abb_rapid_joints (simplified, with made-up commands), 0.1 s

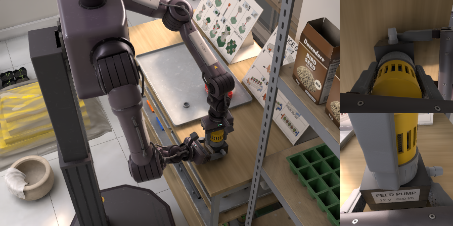R joints 6 24 -82 67 52 -6 -135, 419 -80 28, 89 24 -39, 26 -97 0, 80. L joints 69 -11 -119 55 -58 -4 -105, 424 -81 78, 0 0 -100, -100 -6 0, 57. Torso joints 929. Base. Camera -3 -1162 1454, 15 67 -73, 97 -26 -3
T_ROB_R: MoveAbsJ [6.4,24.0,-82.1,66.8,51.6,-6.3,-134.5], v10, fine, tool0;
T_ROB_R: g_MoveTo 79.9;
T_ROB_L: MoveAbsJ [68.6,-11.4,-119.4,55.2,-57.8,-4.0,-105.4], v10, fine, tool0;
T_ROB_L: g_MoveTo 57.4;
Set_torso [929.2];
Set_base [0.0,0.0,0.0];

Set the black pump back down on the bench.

T_ROB_R: MoveAbsJ [6.6,24.4,-82.1,67.1,51.2,-6.3,-134.3], v30, fine, tool0;
T_ROB_R: g_MoveTo 66.9;
T_ROB_L: MoveAbsJ [68.5,-11.4,-119.2,55.0,-58.1,-4.1,-117.6], v10, fine, tool0;
T_ROB_L: g_MoveTo 45.1;
